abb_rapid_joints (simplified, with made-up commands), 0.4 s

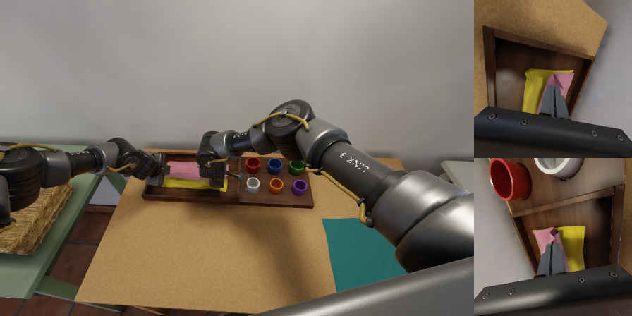R joints 76 -4 -121 62 -54 -29 84, 630 -56 848, 48 -13 -87, -84 22 -50, 2. L joints 76 16 -119 65 -30 -18 34, 686 156 848, 49 -13 -86, 84 -22 50, 1. Torso joints 854. Base. Head -12 50. Camera 126 -16 1545, 63 -13 -77, -21 -98 0
T_ROB_R: MoveAbsJ [75.9,-4.4,-121.2,61.7,-54.1,-28.8,84.4], v10, fine, tool0;
T_ROB_R: g_MoveTo 1.9;
T_ROB_L: MoveAbsJ [75.7,16.2,-118.9,65.3,-30.0,-17.8,34.0], v10, fine, tool0;
T_ROB_L: g_MoveTo 1.4;
Set_torso [854.0];
Set_base [0.0,0.0,0.0];
Set_head [-12.0,50.0];

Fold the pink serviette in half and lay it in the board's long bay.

T_ROB_R: MoveAbsJ [71.9,-5.9,-123.7,63.8,-53.3,-33.1,88.7], v150, fine, tool0;
T_ROB_R: g_MoveTo 14.8;
T_ROB_L: MoveAbsJ [71.9,19.3,-120.3,70.9,-25.6,-23.4,33.2], v150, fine, tool0;
T_ROB_L: g_MoveTo 15.4;
